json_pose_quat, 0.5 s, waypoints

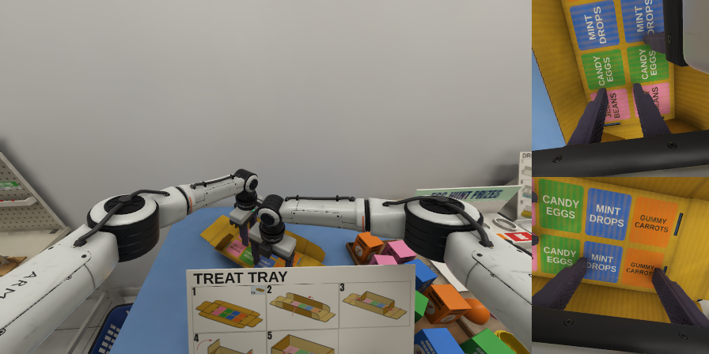R 483 -17 815, 1 0 -100, -51 -86 0, 100. L 595 63 825, 0 0 -100, -85 52 0, 39. Base. Camera 155 0 1378, 84 0 -54, 0 -100 0
{"right": {"position": [0.483, -0.017, 0.815], "rotation": [0.001, 0.965, -0.263, 0.004], "gripper": 0.100}, "left": {"position": [0.595, 0.063, 0.825], "rotation": [0.001, 0.488, -0.873, -0.002], "gripper": 0.039}, "base": [0.000, 0.000, 0.000]}

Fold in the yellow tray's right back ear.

{"right": {"position": [0.483, -0.018, 0.797], "rotation": [0.001, 0.965, -0.261, 0.004]}, "left": {"position": [0.591, 0.079, 0.821], "rotation": [0.001, 0.487, -0.873, -0.002], "gripper": 0.070}}
